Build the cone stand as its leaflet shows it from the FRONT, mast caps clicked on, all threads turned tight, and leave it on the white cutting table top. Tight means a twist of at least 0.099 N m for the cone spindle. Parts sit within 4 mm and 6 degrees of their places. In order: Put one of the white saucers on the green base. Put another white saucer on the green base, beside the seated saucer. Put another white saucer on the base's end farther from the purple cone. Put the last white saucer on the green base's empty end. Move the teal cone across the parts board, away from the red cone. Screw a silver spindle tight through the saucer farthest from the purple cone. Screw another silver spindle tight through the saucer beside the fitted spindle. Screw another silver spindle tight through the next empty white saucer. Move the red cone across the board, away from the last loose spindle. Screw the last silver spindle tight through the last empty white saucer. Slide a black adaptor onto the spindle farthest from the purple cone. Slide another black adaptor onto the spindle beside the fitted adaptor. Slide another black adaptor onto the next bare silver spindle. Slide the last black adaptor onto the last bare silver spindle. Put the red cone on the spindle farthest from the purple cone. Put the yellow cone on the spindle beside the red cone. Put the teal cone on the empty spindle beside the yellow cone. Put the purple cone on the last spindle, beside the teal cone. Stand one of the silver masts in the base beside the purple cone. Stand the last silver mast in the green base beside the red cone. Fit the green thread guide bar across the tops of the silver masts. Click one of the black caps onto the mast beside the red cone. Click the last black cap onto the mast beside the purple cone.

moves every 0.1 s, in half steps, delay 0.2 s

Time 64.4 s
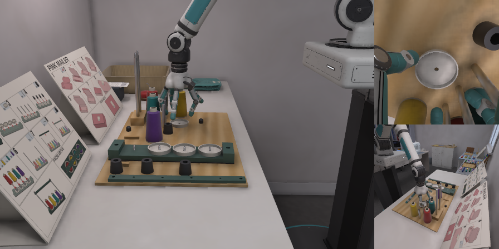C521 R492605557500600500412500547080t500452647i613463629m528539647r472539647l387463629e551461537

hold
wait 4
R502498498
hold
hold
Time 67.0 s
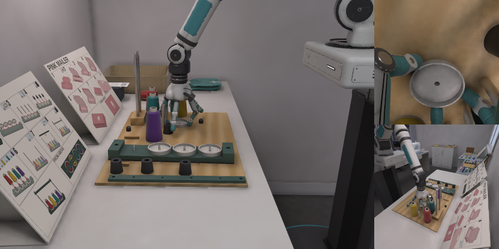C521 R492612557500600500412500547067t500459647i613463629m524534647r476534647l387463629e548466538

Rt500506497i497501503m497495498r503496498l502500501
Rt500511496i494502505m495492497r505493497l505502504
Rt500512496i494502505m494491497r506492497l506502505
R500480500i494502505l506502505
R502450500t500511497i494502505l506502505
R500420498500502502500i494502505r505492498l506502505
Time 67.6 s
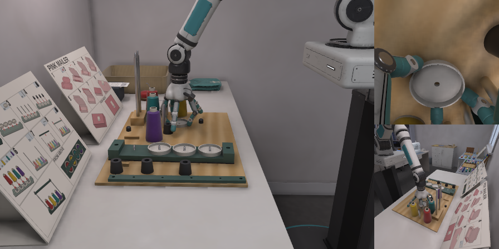C521 R492612557500600500412500547065t500460646i607465634m524533646r476533646l392465633e548465538

R499402494498504502500i494502504l506502504
R493398483498510500500i494502504l506502504
R487408467500518498500i494502504l507502504
R478420452500528498500i494502504l507502504
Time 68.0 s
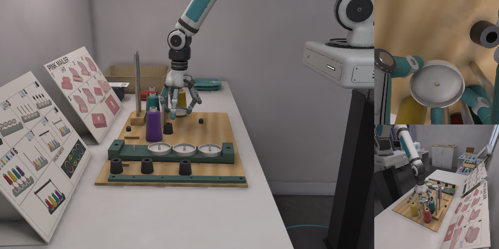C521 R491592556499600500414499550065t500461646i599468640m524533646r476533646l401468640e556453535

R470432436500538500500l506502504
R464450423498546500500l505502503
R459472414498552500500
R456488410500556500500
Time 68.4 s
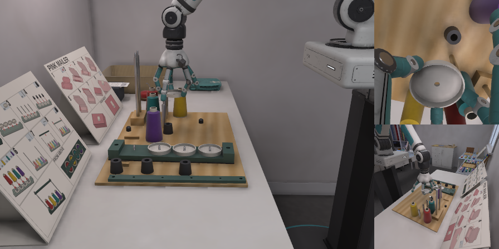C521 R486578545499600500427499568065t500461646i594469643m524533646r476533646l407470644e560447526

R455494405500558500500
R455494403498560500500
R455496403498560502500
R456504408500556502500
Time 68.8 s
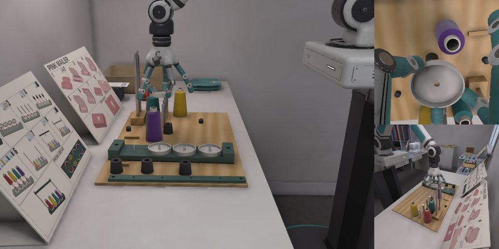C521 R476576525500600501461500592065t500461646i593470644m524533646r476533646l409471645e555451517

R463516419500548502500
R467536430498542500500
R470560438498540502500
R473576445498536502500
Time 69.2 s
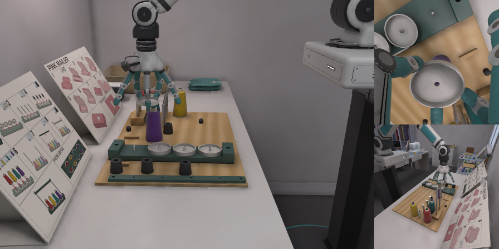C521 R466578505500600501500499600065t500461646i593470644m524533646r476533646l409471645e549458509

R476578449500532502500
R481572458500526502500
R486562471500518502500
R494542485498510502500
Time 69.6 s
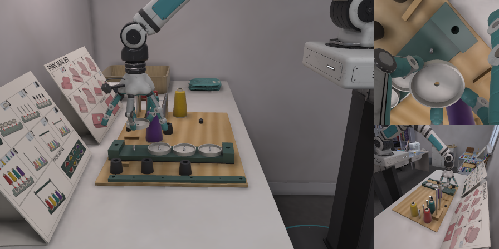C521 R460595493500600501526499597065t500461646i593470644m524533646r476533646l409471645e541473503

R499518496
hold
R504496503500500500500
Rm493492498l501500500
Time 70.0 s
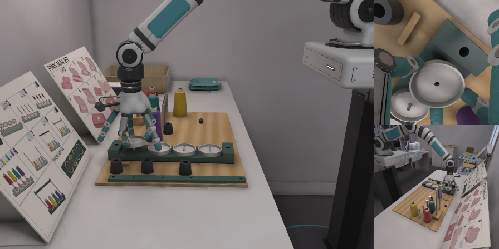C521 R459602490500600500532500595065t500461646i593470644m524533646r476533646l409471645e539477502

R502498500
hold
hold
R502500502
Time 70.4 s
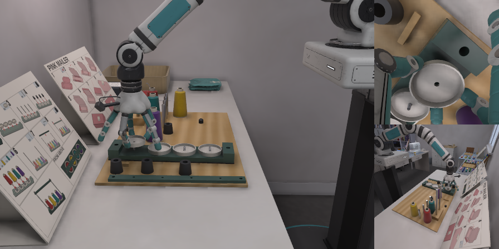C521 R459602490500600500532500595065t500461646i593470644m523533647r476533646l410471645e539477502

R501502504
R501504504
R502506502
R502508500
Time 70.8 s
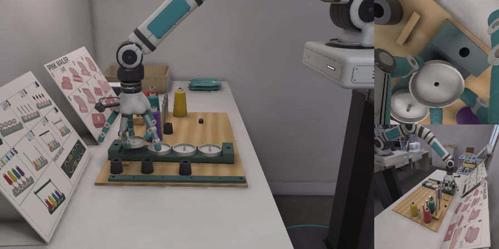C521 R459603490500600500532500595065t500461646i593470644m523533647r476533646l410471645e539478502

R502508500
R502508502m495491497r507492498l501500500
R502510502
R502510502
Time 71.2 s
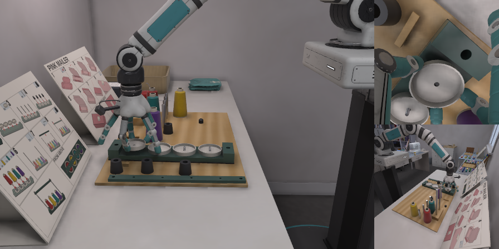C521 R459605490500600500532500595065t500461646i593470644m523533647r476533646l411471645e538480502

R502510502
R502508502
R502506500
hold
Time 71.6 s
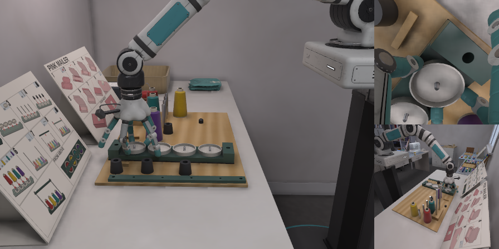C521 R459608490500600500532500595065t500460646i593470644m524533647r476533647l411471645e538481501

hold
R502502500t500508498m495494498r504494498
R502500502500502502500t500503499m498498499r502498499
Rt500499500m501500500r500501500
R502500500498502500500m501501500
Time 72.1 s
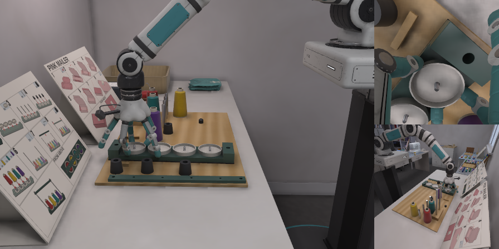C521 R459608490500600500533500595065t500460646i593470644m524533647r476533647l411471645e538481501

R504498501t500499500r499501500
R504492503m501501500r499501500
R502476502500498500500t500497500i501500499m502503500r498502500l498500499
R502462502t500495500i507498495m503504500r497504500l491497495
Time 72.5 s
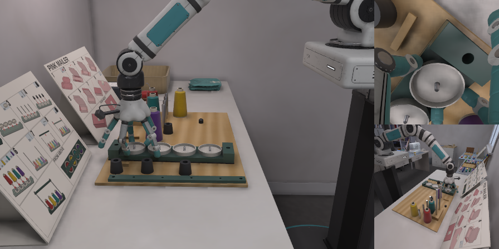C521 R459608490500600500534500594068t500458647i593470644m525534647r476535647l411471645e538481501

R502470500i511496492l487496493
Ri513496491m501502500r498502500l483494489
Ri511496492l486495491
R502498502i508497493l491497493
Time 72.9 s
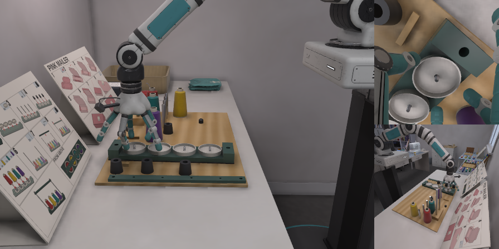C521 R459603490500600500533500594078t500453647i601467638m528538647r473538647l401468640e539478502

Ri506498495l494498495
hold
hold
R501498504l499500499
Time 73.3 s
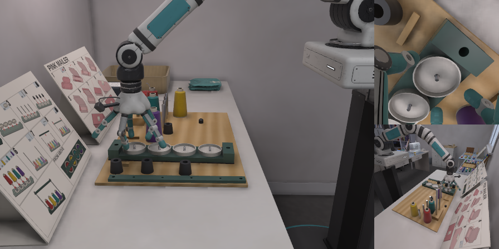C521 R459603490500600500533500594078t500453647i612463629m528538647r472538647l389464630e539478502

Rl499500499
hold
hold
Rt500498501i499501501m501502501r499502501l501500501
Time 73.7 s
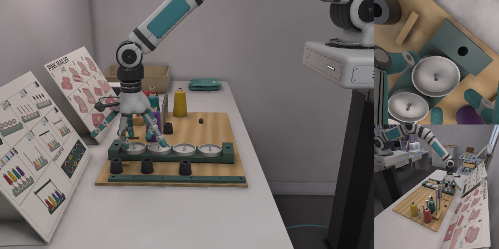C521 R459603490500600500533500594079t500453647i612463630m528538647r472539647l387463629e539478502

Rt500487503i493503506m507510503r493510503l507502506
Rt500472503i483506512m516522503r484522503l517506513
Rt500466500i478507514m521529499r480527500l523508515
Rt500473498i480506511m518524497r482524497l520507512
Rt500485497l512504506
Rt500491498
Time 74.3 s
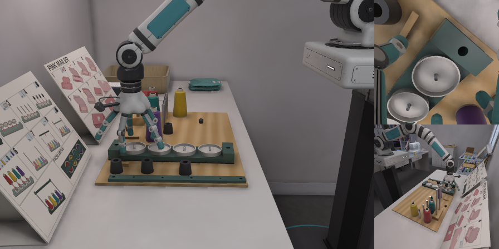C521 R459603490500600500533500594140t500421649i594470643m546563649r455562650l406470643e539478502

hold
Rt500499499
R506492503500498502500t500506499i496501500m498498499r502498499l504501500
R511480508500496502500t500509499i493502500m496495499r504495499l507502500
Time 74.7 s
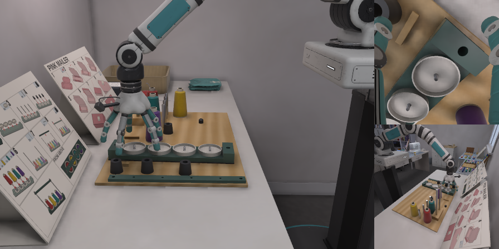C521 R459603490500600500533500594158t500408647i586472646m552572647r448572647l414472646e539478502

R516472513500496500500t500510500i491503500m495493500r505493500l509503500
R520468515500494500500t500510500i491503500m495492500r505492500l510503500
R525464518500492500500t500508500i490503500m494492500r506492500l510503500
R529460523500490500500t500507500i490503500m494491500r506491500l510503500
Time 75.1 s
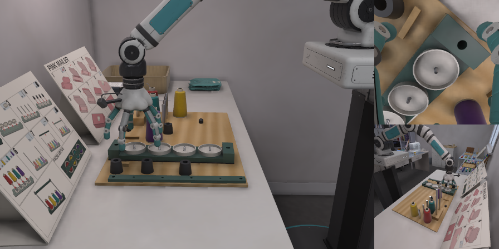C521 R461599492500600500530500595146t500419646i577475647m548566647r452566647l423475647e541472503

R528460525500490500500t500505500i489504500m493491500r507491500l510503500
R528460527500490498500t500506500i489504500m493491500r507491500l510503500
R530460529500488498500t500506500i489504500m493491500r507491500l511503500
R530460529500488500500t500507500i489503500m493491500r507491500l511504500
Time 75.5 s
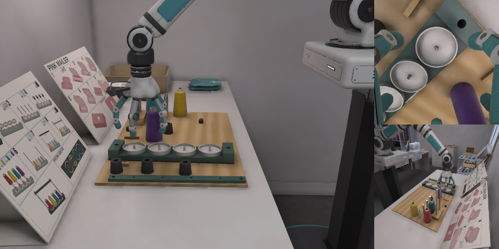C521 R467590497499600500522500597119t500430647i562480647m539553647r461554647l437479647e546462506

R530462529500488500500t500508500i489503500m493491500r507491500l511504500
R529464533500488500500t500508500i489504500m493491500r507491500l511504500
R528468537500486498500t500509500i489504500m493491500r507490500l511503500
R528470539500484498500t500509500i489504500m493490500r507490500l511503500
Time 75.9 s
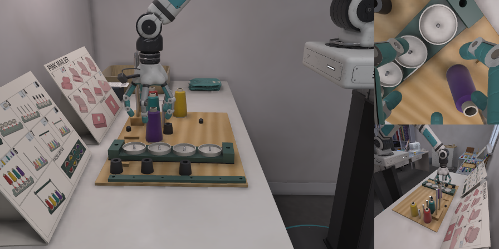C521 R473582504499600500513500599095t500439647i549484647m531543647r469543647l450484647e552454509

R528472539500484500500t500509500i489504500m493490500r507490500l511504500
R526472541500484500500t500510500i489504500m493490500r507491500l511504500
R521472542500482500500t500511500i495502500m497495500r503496500l505502500
R519472546500482500500t500511500i495501500m497496500r503496500l505502500
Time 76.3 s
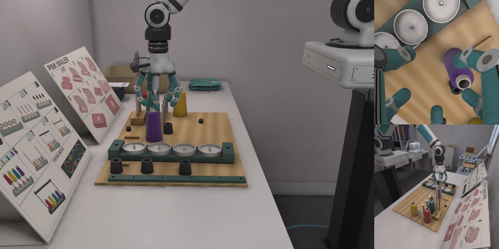C521 R478577511499600500503500600072t500449647i538488647m523533647r477533647l461487647e558448513

R517470545500484500500t500511500
R515470545500484498500t500501500i496501499m497496499r502496499l505501499
R513470545500482498500t500504498i491503497m495492497r505492497l509503497
R509470546500482500500t500503500i501500500m501500500r500499500l501500500
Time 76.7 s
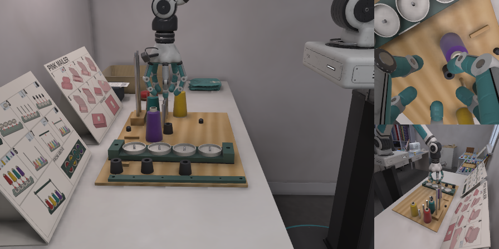C521 R482571520499600500490500599054t500463647i532489647m520528647r480528647l467490647e562443517

R504470547500482500500t500503499i499501499m499499499r501499499l502501499
R502470547502482500500t500506499i495502498m497496498r504495498l506502498
R498470546502484500500t500501501i502499501m502502501r498503501l497499501
R495470546500484500500t500501500i499500500m500500501r500500501l499500500
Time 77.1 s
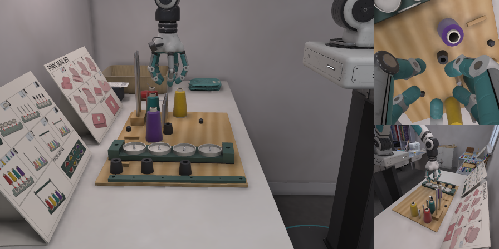C521 R483564530500600500476500597047t500466646i529491645m518524645r482524645l472491646e565441521

R492470547500482500500t500499501i505498502m503505502r496505502l494498502
R490472547500482500500r498503501
R487472544500484500500
R485474544500484500500m501501500
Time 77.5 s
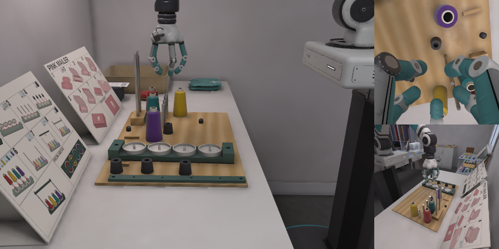C521 R482558540499600500463500593048t500467646i529490646m518525646r481525646l470490646e566441524

R483474544500484500500
R481476543500486500500
R479476543502486500500
R477480539502486500500
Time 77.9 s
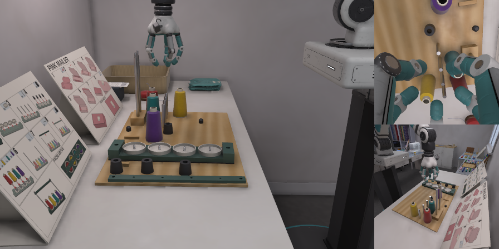C521 R478553549500600499453500588051t500467646i531490647m520527647r480527647l468490647e565443528

R480486533500488500500
R483494528500490500500
R486504526500492500500
R484516526500492500500
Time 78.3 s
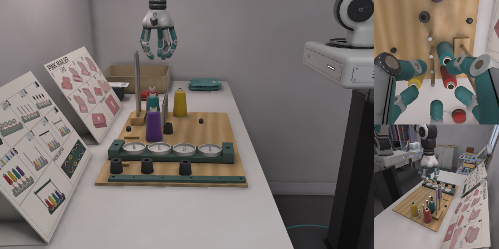C521 R473549557500600500444500583051t500467646i531490647m520527647r480527647l468490647e562446531

R482522525500492500500
R484524522502492502500
R489536516502494502500
R495556507
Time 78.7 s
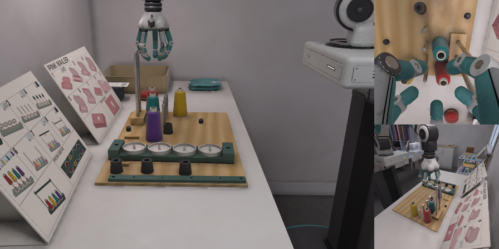C521 R468554563500600500439500579051t500467646i531490647m520527647r480527647l468490647e558451534

R500578502500498500500
R502590500
R502586500
R502572500
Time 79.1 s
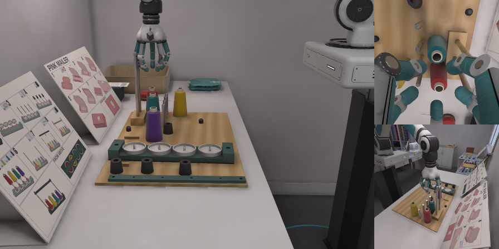C521 R467567564500600500437500578051t500467646i531490647m520527647r480527647l468490647e552458536

R502546500
R502520498
hold
hold
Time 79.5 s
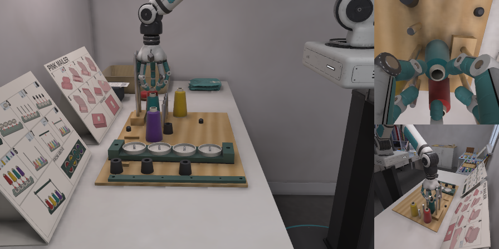C521 R467581564500600500437500578051t500467646i531490647m520527647r480527647l468490647e549463537

R502496500
hold
hold
hold
R502498498
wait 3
R500512500
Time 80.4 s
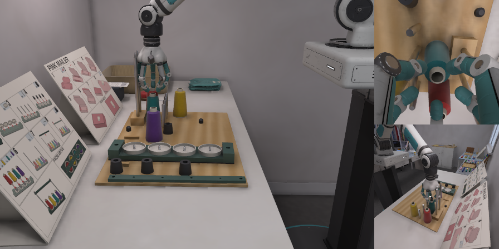C521 R467581564500600500437500578051t500467646i531490647m520527647r480527647l468490647e549463537

R498528500
R500540500
R502542500
R502538500
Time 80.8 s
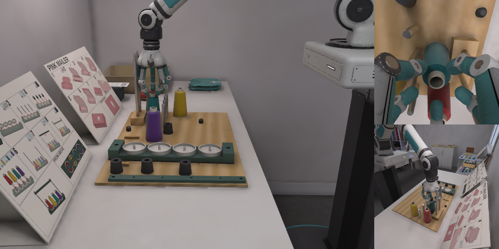C521 R467586564500600500437500578051t500467646i531490647m520527647r480527647l468490647e547466537

R502530500
R502516500
hold
hold
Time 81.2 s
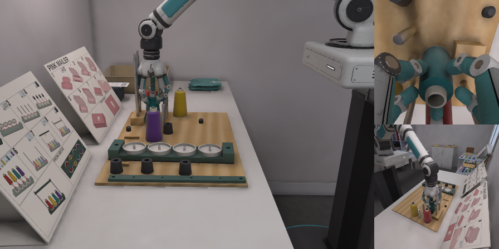C521 R467593564500600500437500578051t500467646i531490647m520527647r480527647l468490647e546470538

hold
Rt500501500i498501500m499499500r501498500l502501500
Rt500505500i495502500m497496500r503496500l505502500
Rr503496500
Rt500505500i495502500m497496500r503496500l505501500
Rt500505500i499500500m497496500r503496500l501500500
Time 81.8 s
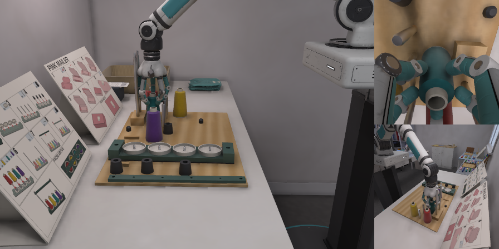C521 R467593564500600500437500578045t500470647i529491647m518525647r482525647l471491647e546470538

Rt500501499i498500499m500499499r501499499l502500499
Rt500505497i491503496m496494496r505493496l509503496
Rt500510495i484505493m492488493r509488493l516505493
R500492500t500514494i480506491m489485492r511484491l520506491
R502466498i481506491l519506491
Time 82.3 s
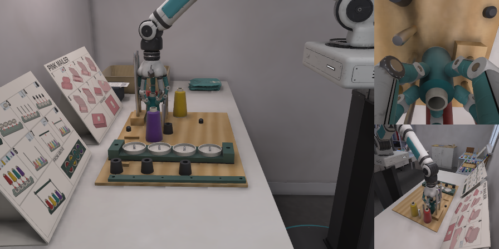C521 R467593564500600500437500578040t500472646i527491647m516523646r484523646l473492647e546470538

R502434498t500512495l518506491
R502408500
R502396500
R502390500
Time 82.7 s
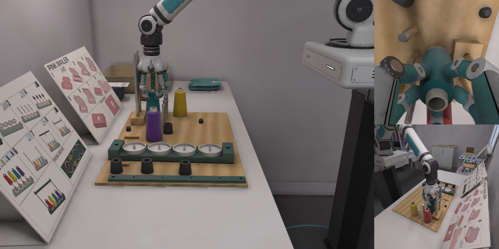C521 R467584564499600500437500578039t500473646i526492646m516522646r484522646l474492646e549463537

R502394498
R507414497
R517442493
R540476478
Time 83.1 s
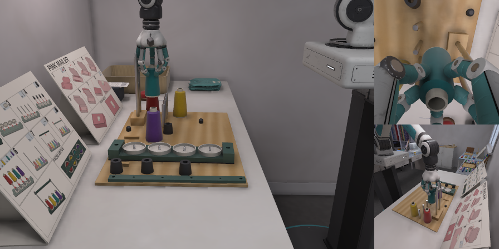C521 R467562564499600500437499578039t500473646i526492646m516522646r484522646l474492646e556454535

R563504464500502500500
R578524454
R583536451
R581548452498502498500
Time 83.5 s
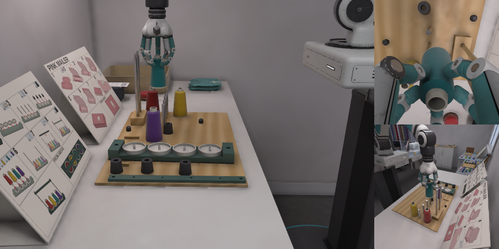C521 R477559558499600500438499578039t500473646i526492646m516522646r484522646l474492646e564444531

R574558457
R569570461
R565576464
R558576467500502500500
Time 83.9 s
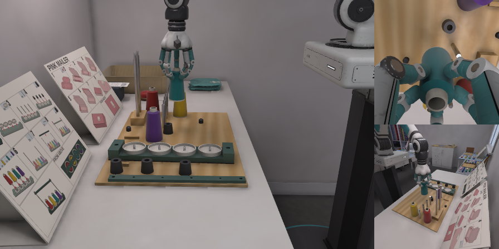C521 R493570548500600500439500579039t500473646i526492646m516522646r484522646l474492646e567440528

R552572470
R540564478
R526550488
R513528494
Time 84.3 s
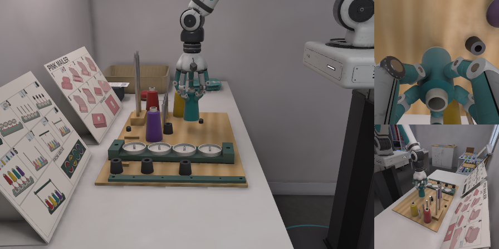C521 R505587541500600500439500579039t500473646i526492646m516522646r484522646l474492646e564443527

hold
hold
hold
R502504502
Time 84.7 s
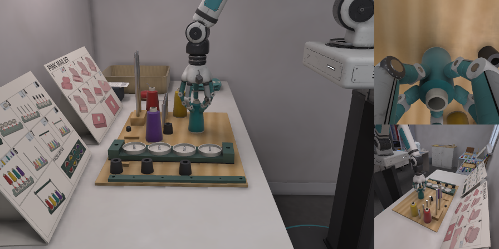C521 R507592540500600500439500579039t500473646i526492646m516522646r484522646l474492646e562445527

R502508502
hold
hold
R502500500
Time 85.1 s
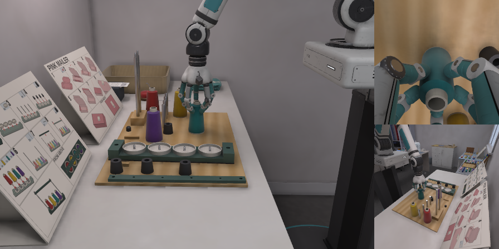C521 R507593540500600500439500579039t500473646i526492646m516522646r484522646l474492646e562445527

hold
Rt500509496i486505494m493489495r507488494l513505494
Rt500503499i495502498m498496498r503496498l505502498
Rt500499500i501500500m500501500r500501500l499500500
R502500500500502500500
Rt500499500m500501500r499500500
R502498500i501500500r499500500l499500500
R502494500t500497500i503499500m502502500r498502500l498499500
R502480500t500495500i505498500m504504500r497504500l495498500
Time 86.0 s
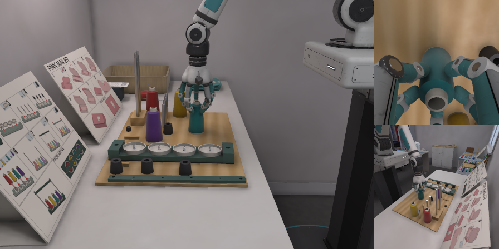C521 R507593540500600500440500580043t500471646i528491647m517524646r483524647l472491647e562445527

R502462500500498500500m503503500
R502452500l497499500
R502452500i501500500
R502468500
